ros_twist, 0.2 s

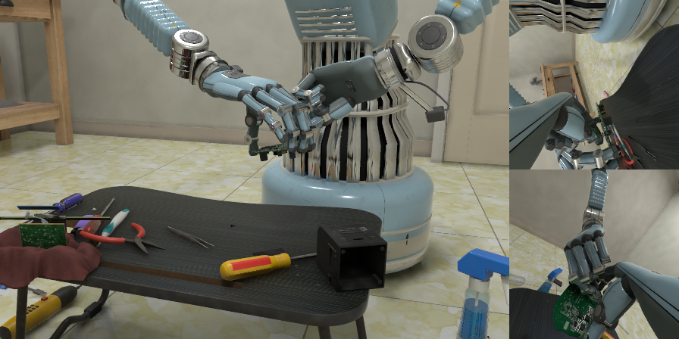R 555 153 407, -5 23 -97, 17 96 22, 107, tips 17 28 127, 24 151 127, 6 150 127, -11 146 122, -28 149 106. L 541 176 428, 81 -26 -52, 40 90 17, 0, tips 18 -81 126, 18 -95 127, 7 -72 79, -9 -63 64, -21 -61 56. Camera 1192 593 561, -77 -59 -25, -61 79 0

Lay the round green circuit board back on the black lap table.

right_twist: {linear: {x: 0.000, y: 0.000, z: 0.000}, angular: {x: 0.00, y: 0.00, z: 0.00}}
right_gripper: {position: 0.092}
right_thumb: {thumb_x: 0.000, thumb_y: 0.000, thumb_z: 0.000}
right_index: {index_x: 0.000, index_y: 0.000, index_z: 0.000}
right_middle: {middle_x: 0.000, middle_y: 0.000, middle_z: 0.000}
right_ring: {ring_x: 0.000, ring_y: 0.000, ring_z: 0.000}
right_little: {little_x: 0.000, little_y: 0.000, little_z: 0.000}
left_twist: {linear: {x: -0.026, y: 0.011, z: 0.008}, angular: {x: 0.00, y: 0.00, z: 0.00}}
left_gripper: {position: 0.000}
left_thumb: {thumb_x: -0.002, thumb_y: -0.004, thumb_z: -0.005}
left_index: {index_x: 0.001, index_y: 0.006, index_z: -0.007}
left_middle: {middle_x: 0.000, middle_y: 0.000, middle_z: 0.000}
left_ring: {ring_x: 0.000, ring_y: 0.000, ring_z: 0.000}
left_little: {little_x: 0.000, little_y: 0.000, little_z: -0.005}
